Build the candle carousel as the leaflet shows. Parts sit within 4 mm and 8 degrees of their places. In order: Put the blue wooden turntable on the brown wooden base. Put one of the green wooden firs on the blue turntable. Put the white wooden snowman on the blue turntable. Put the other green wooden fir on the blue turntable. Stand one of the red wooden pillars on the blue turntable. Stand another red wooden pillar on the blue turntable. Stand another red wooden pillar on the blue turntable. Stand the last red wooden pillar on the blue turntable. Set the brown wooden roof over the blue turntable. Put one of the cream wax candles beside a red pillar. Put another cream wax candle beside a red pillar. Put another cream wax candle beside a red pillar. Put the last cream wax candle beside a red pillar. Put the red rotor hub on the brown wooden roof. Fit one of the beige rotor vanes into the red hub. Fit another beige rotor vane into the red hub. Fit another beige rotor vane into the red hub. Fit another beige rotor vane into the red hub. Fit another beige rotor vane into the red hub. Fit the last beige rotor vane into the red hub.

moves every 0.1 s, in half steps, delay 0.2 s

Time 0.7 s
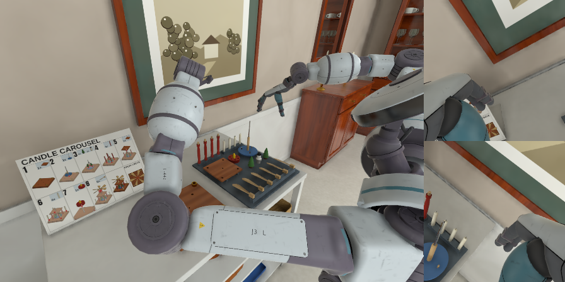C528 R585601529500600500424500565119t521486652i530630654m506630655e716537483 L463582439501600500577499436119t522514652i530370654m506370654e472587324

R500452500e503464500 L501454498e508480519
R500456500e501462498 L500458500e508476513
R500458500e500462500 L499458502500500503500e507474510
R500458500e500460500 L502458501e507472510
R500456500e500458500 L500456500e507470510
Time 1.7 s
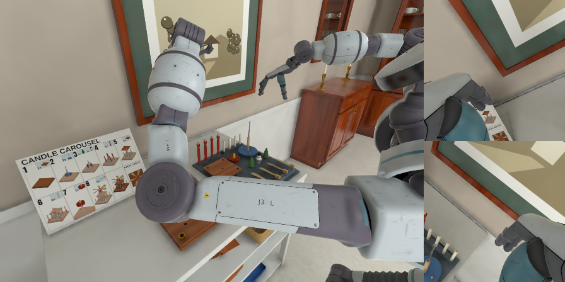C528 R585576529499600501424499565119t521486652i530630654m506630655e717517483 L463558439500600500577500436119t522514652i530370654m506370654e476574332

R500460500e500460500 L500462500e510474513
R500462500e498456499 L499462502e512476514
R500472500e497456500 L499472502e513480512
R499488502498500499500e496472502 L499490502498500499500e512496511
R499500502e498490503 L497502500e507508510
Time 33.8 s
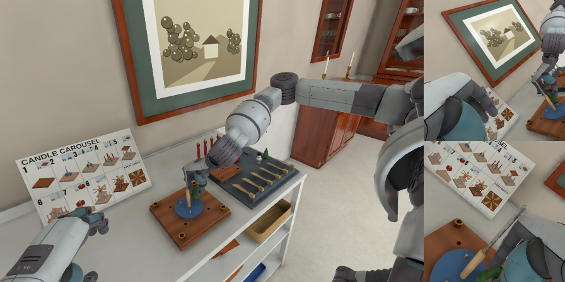C528 R480639408495600504424493564006t521538653i524574655m509555579e579556472 L440592312495586551508551415062t522483653i530401654m506401654e527625239

R500510500
R500510500
R500508500
R500508500
hold
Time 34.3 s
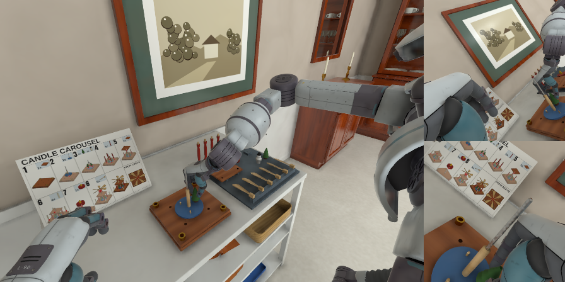C528 R480641408495600504424493564006t522538653i524574655m509556579e579558472 L440592312495586551508551415062t522483653i530401654m506401654e527625239

hold
Rt502509497i501491497
Rt501503499i500497499
Rt500499500i500501500
hold
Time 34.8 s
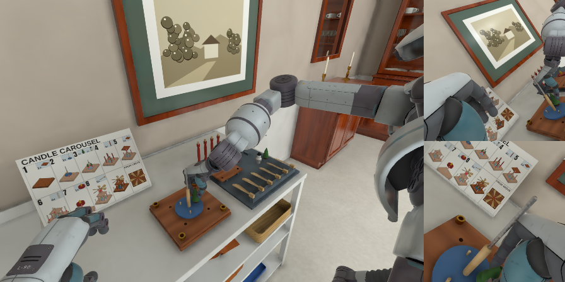C528 R480642408495600504424493564006t522538653i524574655m509556579e579558472 L440592312495586551508551415062t522483653i530401654m506401654e527625239

Rt500499500i500501500
Rt500499500
Rt500497500i499503500
Rt500493500i499509499m500498503
Rt500490500i498512499m500499504
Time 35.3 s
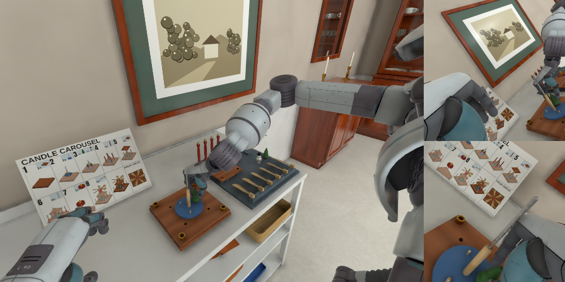C528 R480642408495600504424493564010t521536653i524576655m509556579e579558472 L440592312495586551508551415062t522483653i530401654m506401654e527625239

Rt500494500i499509500m500499509
Rt500498500i499504500
Rm500500508
R500498500m500500503
R500488500m500500503
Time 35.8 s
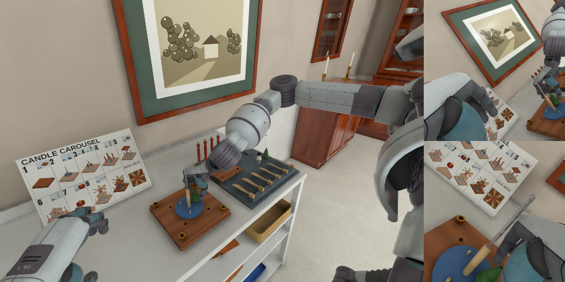C528 R480642408495600504424493564023t521528653i522588655m509554587e579558472 L440592312495586551508551415062t522483653i530401654m506401654e527625239

R502476504m500500503e504480505
R514470515500496500500e517472518
R531470528500494500500t500499500i500501500e535474534
R551478548500490500500e561478556
R566488565498484499500e583482570
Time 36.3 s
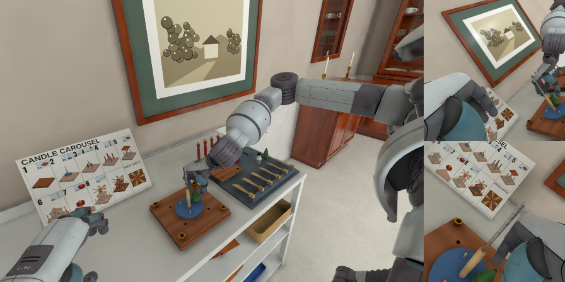C528 R481638410495600504423493564022t521528653i522588654m509554592e580555473 L440592312495586551508551415062t522483653i530401654m506401654e527626239

R576494575498480499500e599484574
R580496577498478499500e611482576
R580498577500476497500e616484569
R579498574500474497500e620486563
R576496575498474499500e626484555
